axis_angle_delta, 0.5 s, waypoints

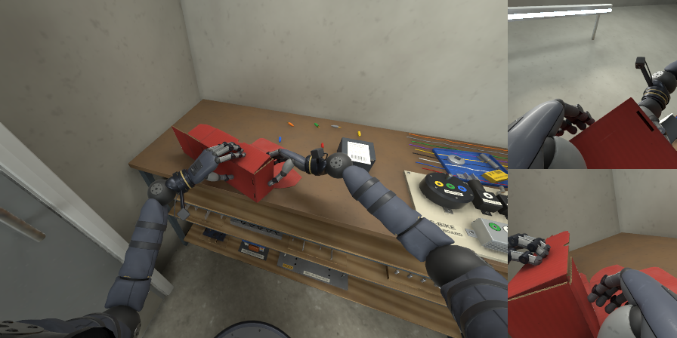R 583 32 903, -27 75 -60, 86 47 20, 63, tips 15 3 126, 21 79 125, 4 82 125, -13 78 122, -27 80 109. L 552 128 948, 58 -70 -42, -22 37 -90, 81, tips 16 1 124, 21 -93 126, 4 -96 125, -13 -97 121, -28 -97 106. Base. Head 8 45. Camera 130 11 1366, 70 10 -71, 14 -99 0

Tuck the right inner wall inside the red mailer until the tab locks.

right position: -0.2 0.2 -0.1; rotation: -0.19 0.47 0.86 2.7; gripper: 5.6; thumb: 0.0 0.3 0.0; index: 0.0 -0.3 0.0; middle: 0.0 -0.3 0.0; ring: 0.0 -0.3 0.0; little: 0.0 -0.4 0.0
left position: -0.1 0.1 -0.3; rotation: 0.72 0.69 0.10 0.3; gripper: 8.1; thumb: 0.0 0.1 0.0; index: 0.0 0.2 0.0; middle: 0.0 0.0 0.0; ring: 0.0 0.0 0.0; little: 0.0 0.0 0.0
base: 0.0 0.0 0.0
